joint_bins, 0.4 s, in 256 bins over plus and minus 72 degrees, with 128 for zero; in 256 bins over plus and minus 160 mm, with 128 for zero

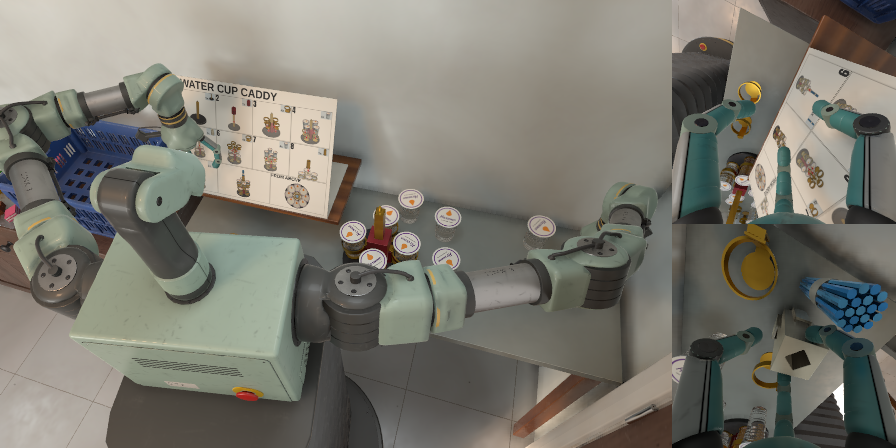R joints 74 77 -100 52 -99 80 -35, 365 -715 881, 0 0 -100, -97 26 0, 58, tips 0 -36 147, 33 17 148, -32 19 148. L joints 99 45 -99 106 -117 104 70, 485 228 1040, 0 0 -100, 73 68 0, 73, tips 0 45 147, 38 -22 146, -39 -22 147. Torso joints 428. Base. Camera -233 -266 1859, 56 13 -82, 12 -99 -7

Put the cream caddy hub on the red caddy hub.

131 129 128 130 125 131 128 76 128 128 128 126 129 128 129 127 128 128 128 128 128 128 128 128 132 128 128 128 128 128 128 128 128 128 128 128 128 128
